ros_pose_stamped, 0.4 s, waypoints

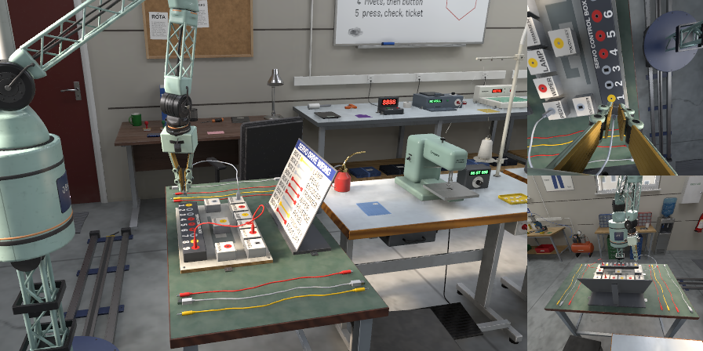R 531 197 939, 4 19 -98, -96 28 2, 14. Base. Camera 489 -1459 1556, 20 92 -34, 98 -21 0
pose: {position: {x: 0.5309, y: 0.1966, z: 0.9387}, orientation: {x: -0.595, y: 0.798, z: 0.066, w: 0.071}}
gripper: {position: 0.0135}
base: {forward: 0.0000, left: 0.0000, turn_left: 0.000}

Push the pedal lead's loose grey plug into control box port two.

pose: {position: {x: 0.5409, y: 0.1513, z: 0.9324}, orientation: {x: -0.660, y: 0.721, z: 0.149, w: 0.149}}
gripper: {position: 0.0000}
base: {forward: -0.0001, left: 0.0000, turn_left: 0.000}
